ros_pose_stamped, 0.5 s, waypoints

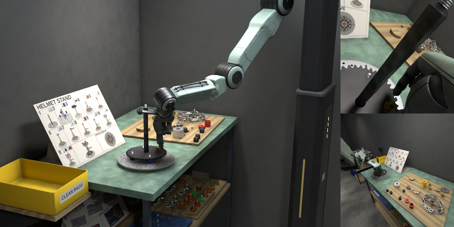R 405 473 79, 5 -3 -100, 49 -87 5, 12, tips 12 35 147, 23 78 149, 8 54 77, -13 50 69. Camera -607 2163 763, 47 -84 -27, -87 -49 0
pose: {position: {x: 0.4047, y: 0.4732, z: 0.0792}, orientation: {x: 0.968, y: 0.251, z: 0.020, w: 0.019}}
gripper: {position: 0.0122}
thumb: {thumb_x: 0.0118, thumb_y: 0.0348, thumb_z: 0.1468}
index: {index_x: 0.0225, index_y: 0.0785, index_z: 0.1490}
middle: {middle_x: 0.0079, middle_y: 0.0537, middle_z: 0.0767}
ring: {ring_x: -0.0133, ring_y: 0.0504, ring_z: 0.0688}

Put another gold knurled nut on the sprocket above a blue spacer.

pose: {position: {x: 0.5090, y: 0.3952, z: 0.1098}, orientation: {x: 0.864, y: 0.474, z: 0.158, w: -0.060}}
gripper: {position: 0.0178}
thumb: {thumb_x: 0.0194, thumb_y: 0.0296, thumb_z: 0.1485}
index: {index_x: 0.0203, index_y: 0.0818, index_z: 0.1500}
middle: {middle_x: 0.0080, middle_y: 0.0526, middle_z: 0.0895}
ring: {ring_x: -0.0132, ring_y: 0.0482, ring_z: 0.0799}
